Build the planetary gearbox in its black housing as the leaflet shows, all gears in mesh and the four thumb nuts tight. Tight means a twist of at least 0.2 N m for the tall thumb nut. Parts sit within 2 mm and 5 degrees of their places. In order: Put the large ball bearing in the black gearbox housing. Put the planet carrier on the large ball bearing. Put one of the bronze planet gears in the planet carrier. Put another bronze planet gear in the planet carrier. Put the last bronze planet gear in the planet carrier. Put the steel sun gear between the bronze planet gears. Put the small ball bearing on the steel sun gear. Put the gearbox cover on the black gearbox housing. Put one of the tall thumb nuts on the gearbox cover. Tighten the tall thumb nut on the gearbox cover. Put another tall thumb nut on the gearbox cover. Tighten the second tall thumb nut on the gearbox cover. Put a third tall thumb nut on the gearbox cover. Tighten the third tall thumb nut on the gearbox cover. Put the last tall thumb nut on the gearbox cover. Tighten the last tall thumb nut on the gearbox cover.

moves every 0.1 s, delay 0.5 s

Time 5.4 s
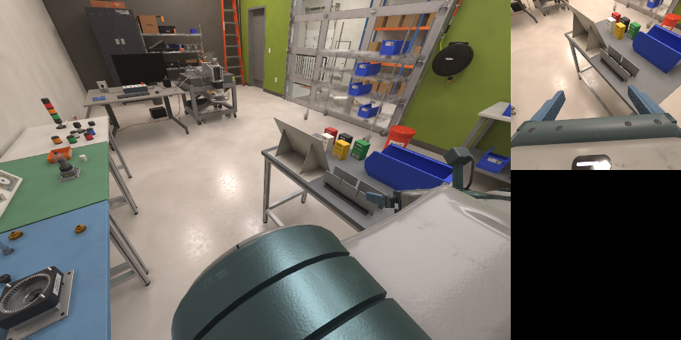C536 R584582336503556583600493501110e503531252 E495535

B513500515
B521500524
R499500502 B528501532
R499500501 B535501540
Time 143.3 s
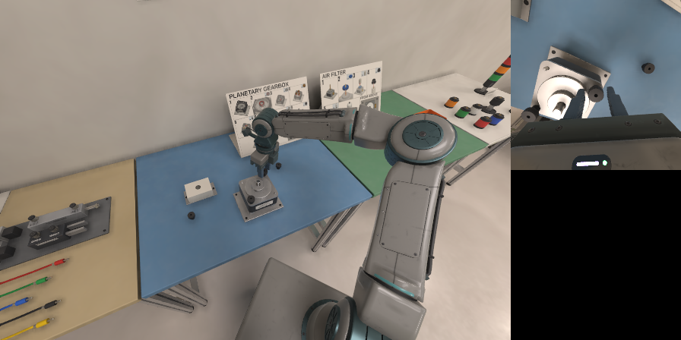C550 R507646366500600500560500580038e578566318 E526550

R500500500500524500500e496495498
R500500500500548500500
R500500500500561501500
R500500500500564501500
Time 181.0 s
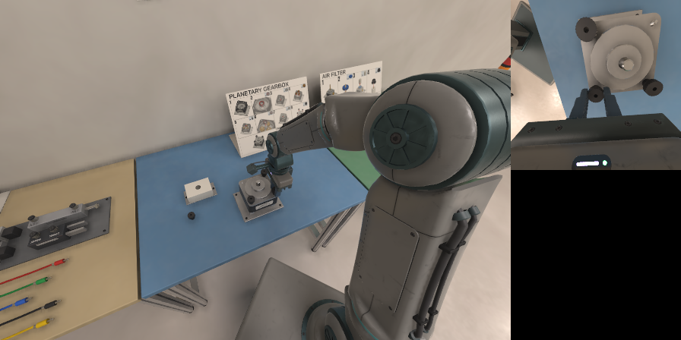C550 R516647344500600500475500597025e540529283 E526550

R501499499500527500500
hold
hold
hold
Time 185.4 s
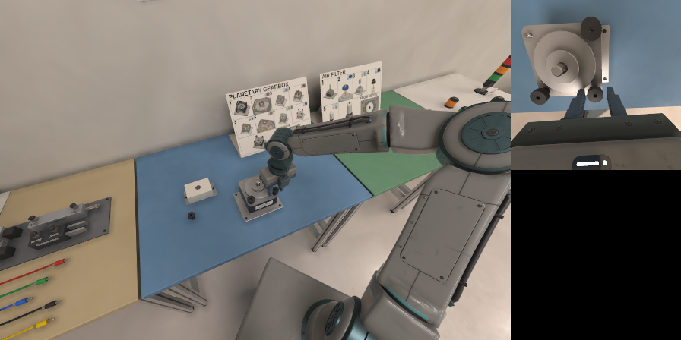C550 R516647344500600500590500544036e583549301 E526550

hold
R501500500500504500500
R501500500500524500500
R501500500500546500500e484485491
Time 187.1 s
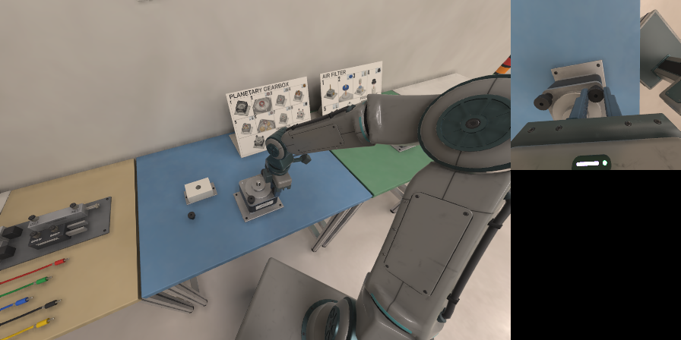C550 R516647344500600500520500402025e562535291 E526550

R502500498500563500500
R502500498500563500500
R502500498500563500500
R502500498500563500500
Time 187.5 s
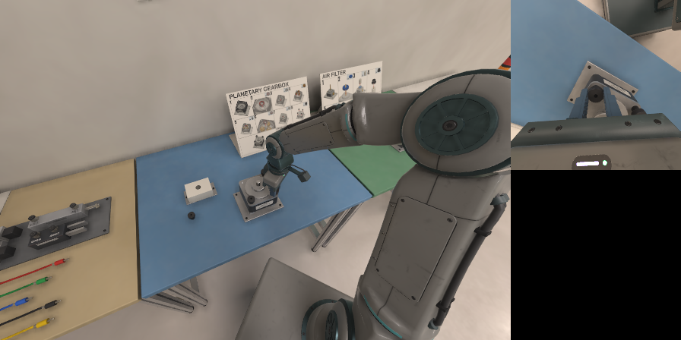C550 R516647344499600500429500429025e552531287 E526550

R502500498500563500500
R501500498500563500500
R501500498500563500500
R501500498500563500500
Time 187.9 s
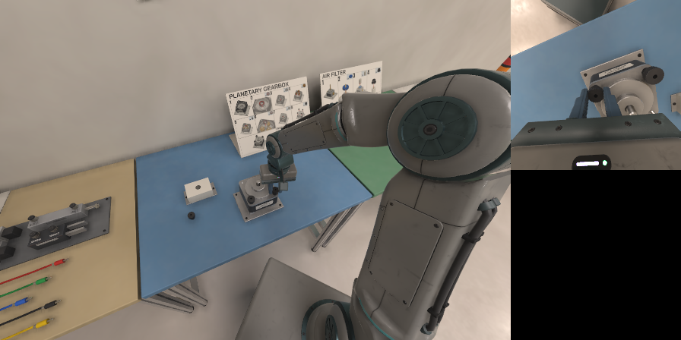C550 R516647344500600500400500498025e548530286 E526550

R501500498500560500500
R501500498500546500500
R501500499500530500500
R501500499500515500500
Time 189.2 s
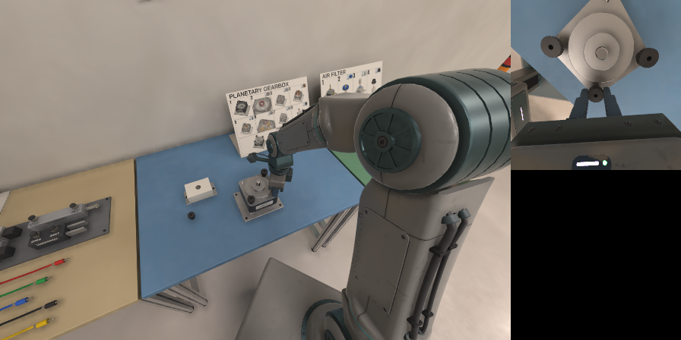C550 R516647344500600500519500598025e537529282 E526550

R499485500500499500500
R491480495500489500511
R478484488500472500500
R465491482500456499500
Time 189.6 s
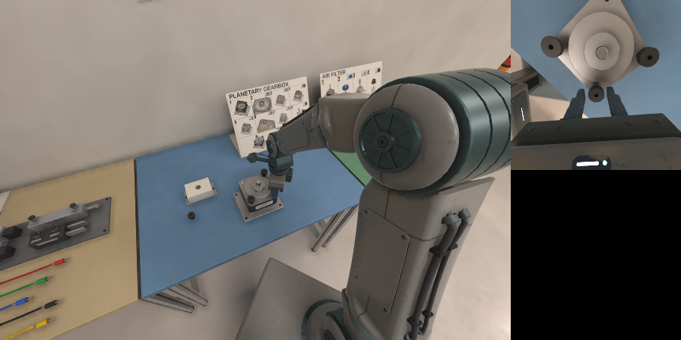C550 R516647344500600500520500598037e537529282 E526550

R458497478500448499500
R456499477500444500500
R455500477499443500500
R454502480499443500500
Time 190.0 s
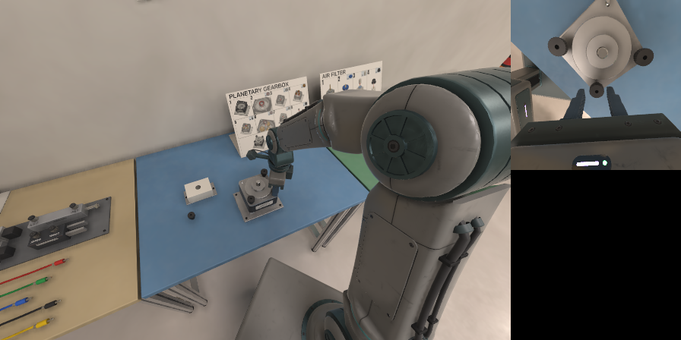C550 R514641343500600500510500600048e538527278 E526550

R453505483499443500500e492507515
R454509487500443500500e491510522
R453512491500443500500e488514526
R451514495499443500500
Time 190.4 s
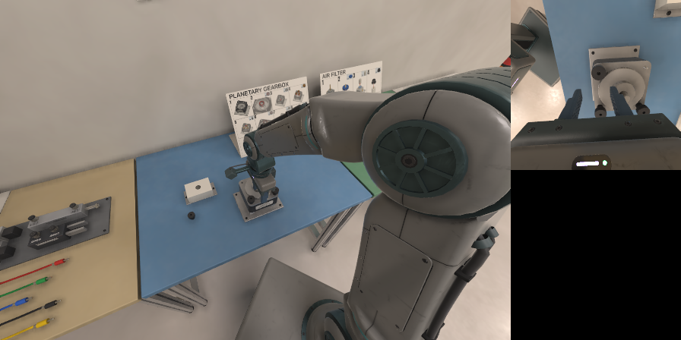C550 R499640335500600500449500586048e536527276 E526550

R450517499499443500500
R450520503500443501500
R450523505500444501500
R451523506500445500500
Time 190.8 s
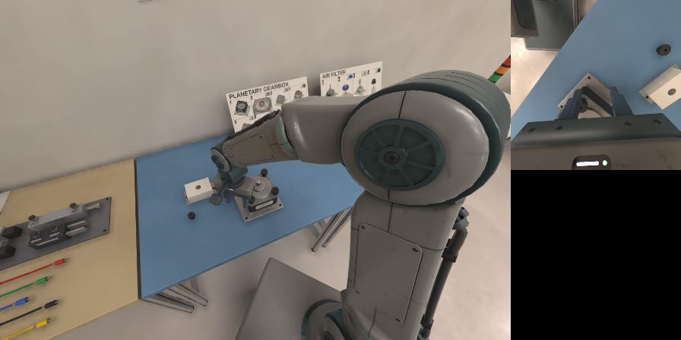C550 R478643328501600500401501513048e531531284 E526550

R454523506500447500500
R461519504500456500500
R473513503500469500500
R485506502501483501500
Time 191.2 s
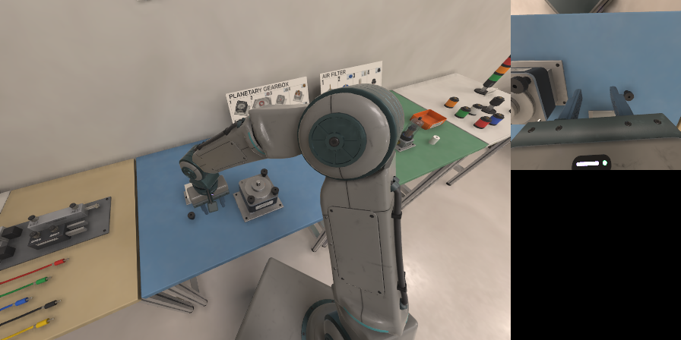C550 R461648327500600500416500446048e525539295 E526550

R495502501501493501500
R499500500
hold
hold
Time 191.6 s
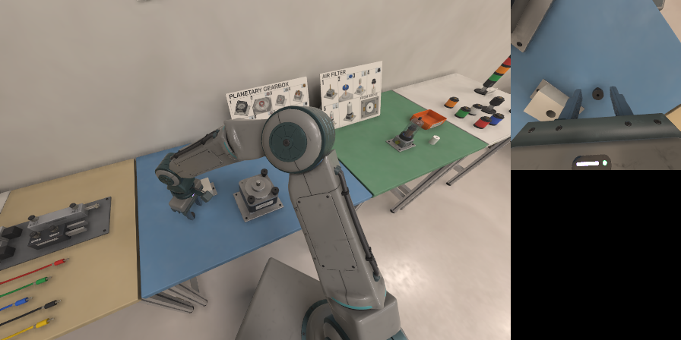C550 R443657330501600499472500404048e514553307 E526550

R499505501500500500492
R498511502
R496518503
R497520503
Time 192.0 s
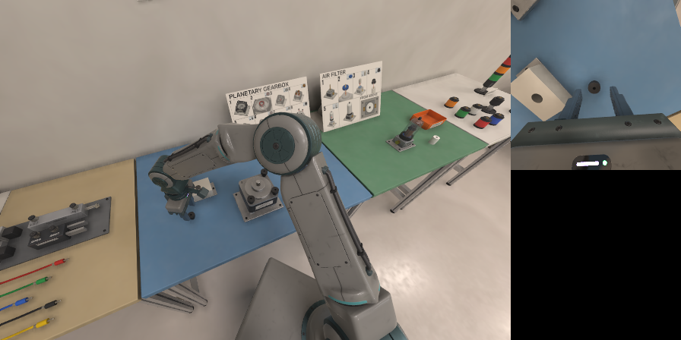C550 R438659330500600500488500401048e512557309 E526550

R498520501
R499517500
R500510500
R500504500500500500460
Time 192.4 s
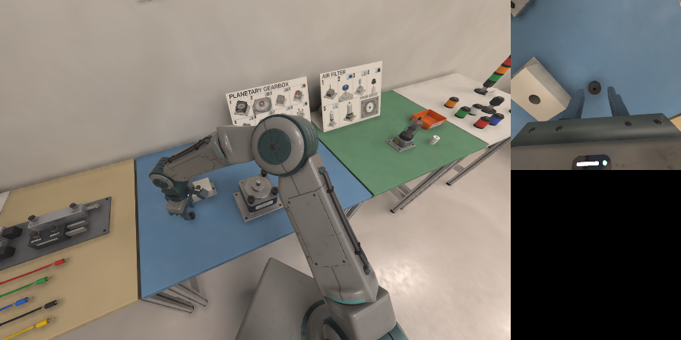C550 R438662331500600500488500401040e511558310 E526550

hold
hold
hold
R502497500500499500500
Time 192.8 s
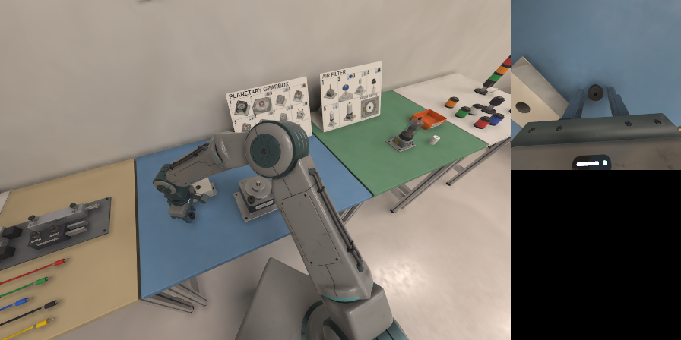C550 R437670331500600500488500401040e508562312 E526550

R507486503500490500500
R514474507500479500500e523490504
R524467512500463500500e535488508
R533467516500449500500e543489510
R538467518500442499500e547491509
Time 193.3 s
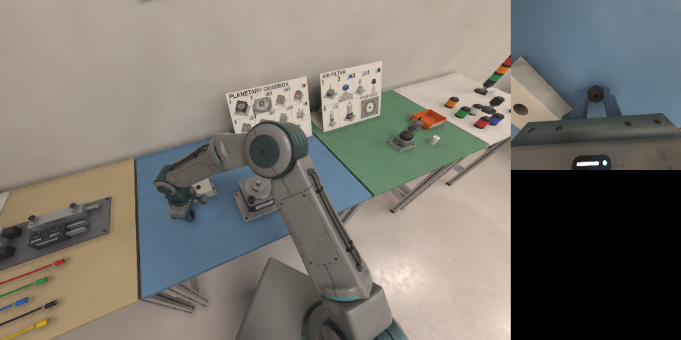C550 R437670331500600500488500401025e508563312 E526550

R539469518500440499500
R538472518499440499500
R538476518499440499500
R538481518500440499500
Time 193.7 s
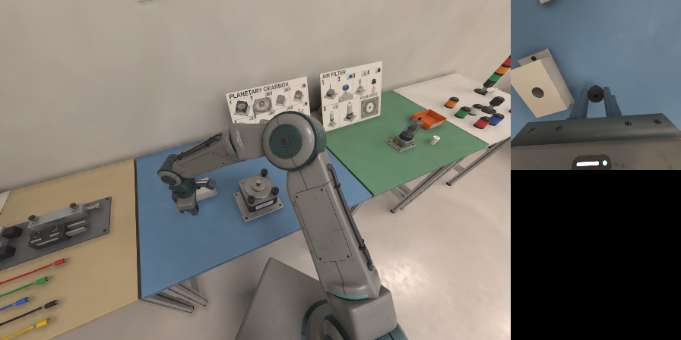C550 R446659336500600500535500406025e521558314 E526550

R538485518500439499500e543510508
R538489518500439499500e543515510
R538493518499440499500
R536495517499442500500
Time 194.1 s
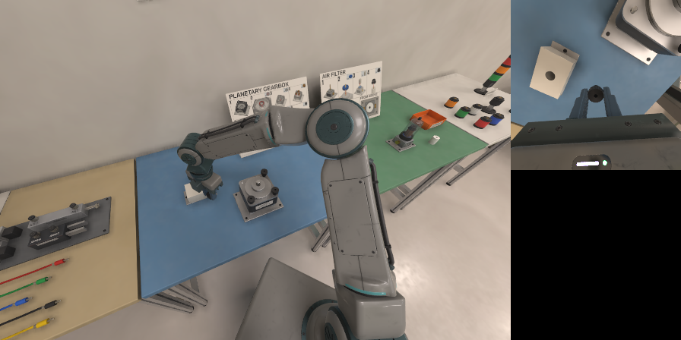C550 R459648342500600500588500453025e535556317 E526550

R533496516500447500500
R526497512500459500500
R517498508500473499500
R508500503500486499500
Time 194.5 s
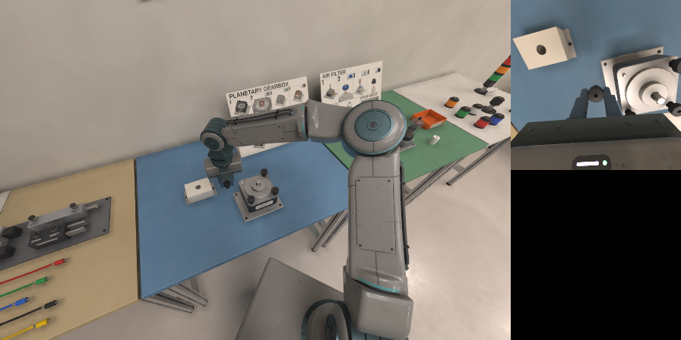C550 R475642349500600500594500535025e552560320 E526550

R502500501
hold
hold
hold
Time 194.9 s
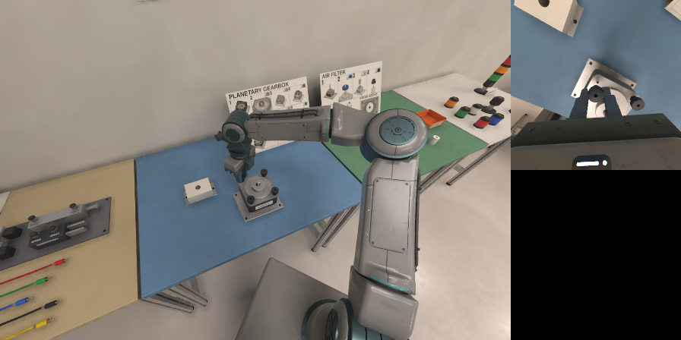C550 R487641355499600500552500585025e566565321 E526550

R495503502
R491507503
R492510503e494509507
R497510501
R500510500
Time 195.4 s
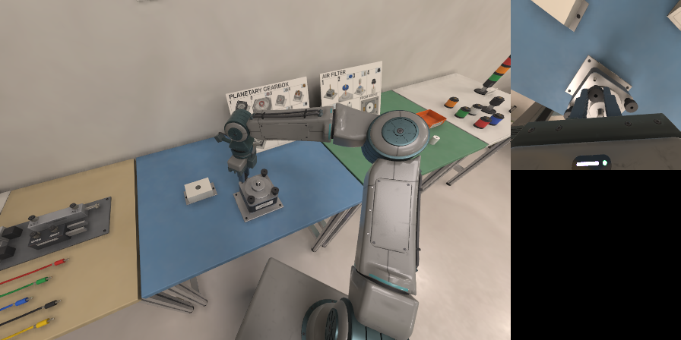C550 R488641355500600500545500589025e568566321 E526550

R500511499
hold
hold
R501504500500524500500
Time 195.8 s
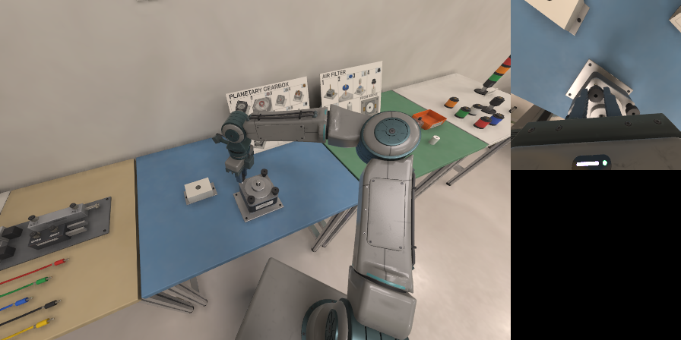C550 R486644356500600500545500589025e566569324 E526550

R501504500500549500500
R501504500500563500500e491482491
R501504500500565500500e490483490
R501504500500565500500e489482489
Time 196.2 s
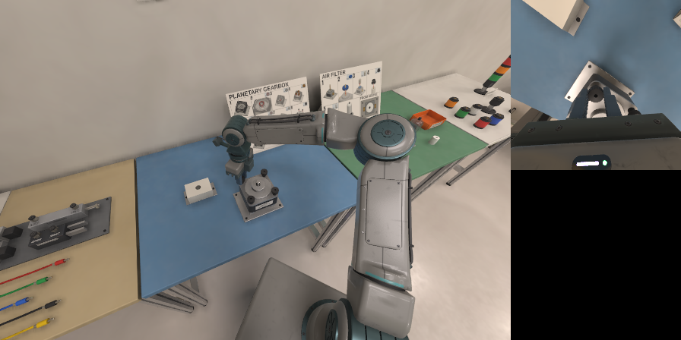C550 R485646357500600500545500589025e565570324 E526550

R501504500501565500500e487480488
R501504500501565500500
R502504500500565500500
R502504500500565500500
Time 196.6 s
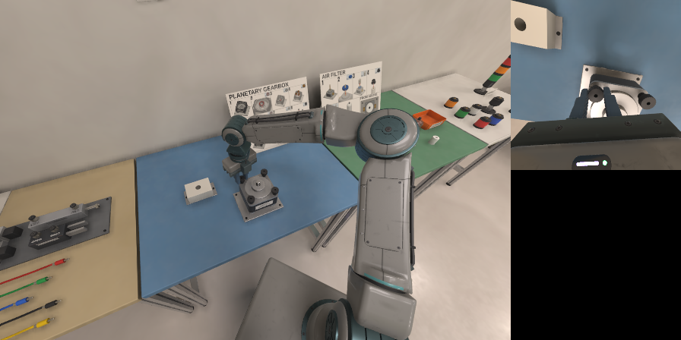C550 R485646357500600500584500554025e563565322 E526550

R502504500500565500500
R502504499500565500500
R502504499500565500500e484487488
R502504499500566500500e484488489
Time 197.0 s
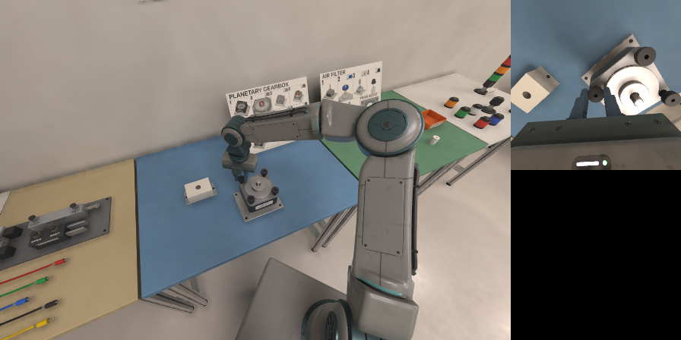C550 R485646357500600500595500468025e558557317 E526550

R502504499500566500500e483489488
R502503499500565500500e482489488
R502503499500565500500
R503503498500565500500
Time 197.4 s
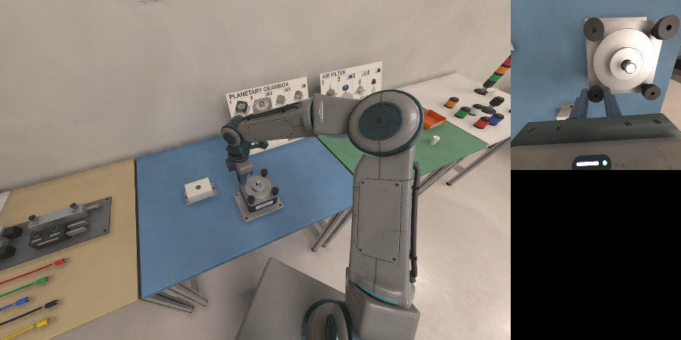C550 R485646357500600500534500406025e551550312 E526550

R502503498500565500500
R502503498500565500500
R502503498500565500500
R502503498500565500500
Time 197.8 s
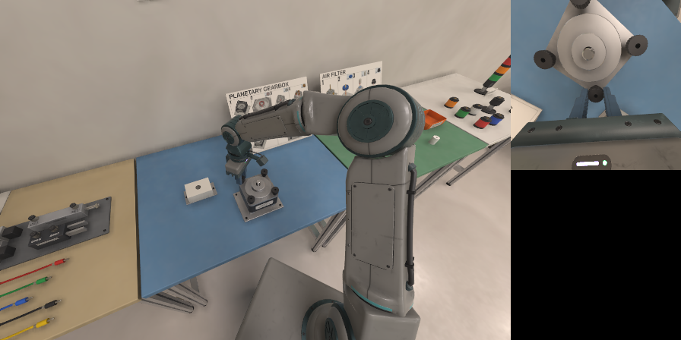C550 R485646357500600500438500421025e542544306 E526550

R502503498500565500500
R502503498500565500500e486497492
R502503498500565500500
R502503498500565500500
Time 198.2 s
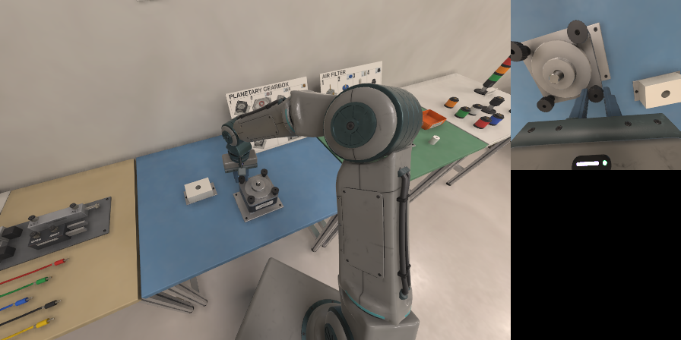C550 R485646357500600500401500488025e537541302 E526550

R502503498500565500500
R502503498500565500500
R502502499501565500500
R502502499501565500500
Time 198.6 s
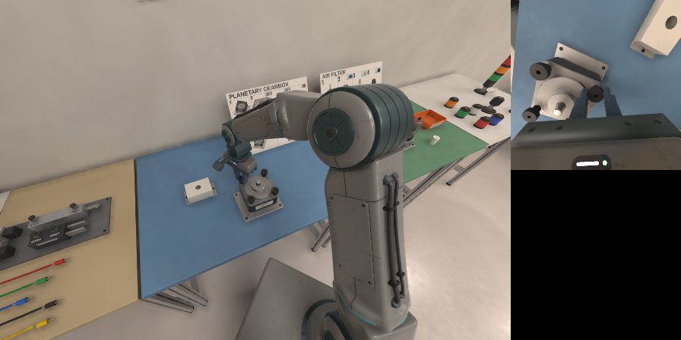C550 R485646357500600500428500570025e530539298 E526550

R502502499500561500500
R502502499500541500500e485500492
hold
hold
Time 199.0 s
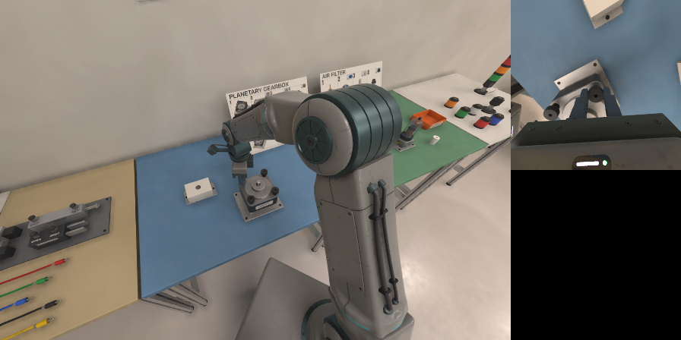C550 R485646357500600500509500600025e524539294 E526550

hold
R502502499500501500513
hold
hold
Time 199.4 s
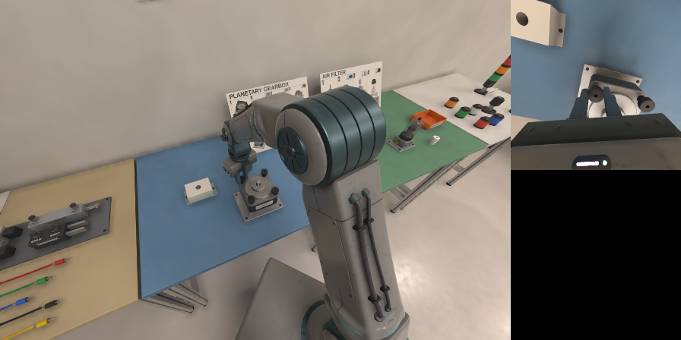C550 R485646357500600500576500564025e518538291 E526550

hold
R500500500500486500500
R500500500500463500500
R500500500500444500500
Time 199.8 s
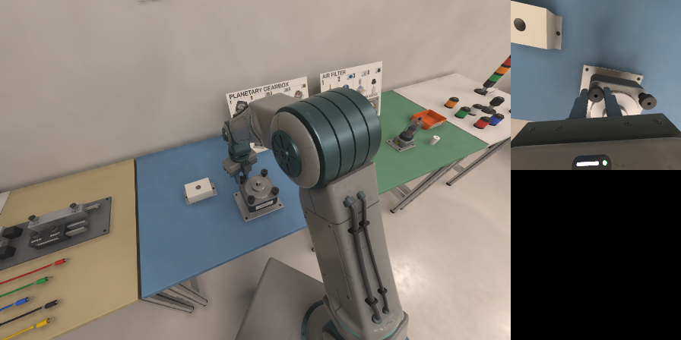C550 R485647356500600500578500562038e517538291 E526550

R500500500500437500500
R500500500500436500500
R500500500500436500500
R500500500500436500500
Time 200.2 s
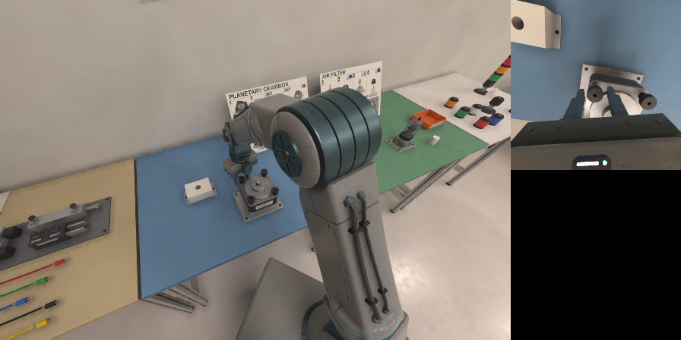C550 R486647356500600500575500566038e517538291 E526550

R500500500500436499500
R500500500499436499500
R500500500499436500500e518504511
R500500500499436500500
